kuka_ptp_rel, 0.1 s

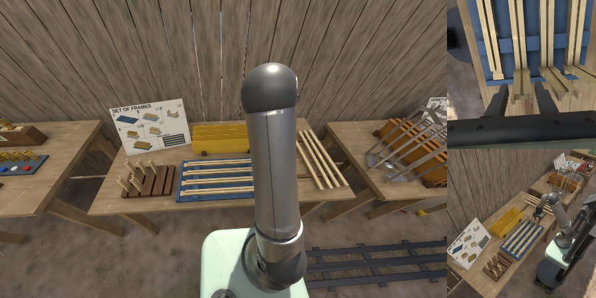R joints -20 30 -42 129 38 33 39, 409 -109 112, 0 0 -100, 100 0 0, 41. Torso joints 572. Base. Camera 10 145 762, 64 -4 -77, -6 -100 0

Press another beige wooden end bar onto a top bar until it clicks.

PTP_REL {A1 -3.23, A2 -1.91, A3 -3.36, A4 -0.45, A5 -2.56, A6 2.43, A7 2.46}
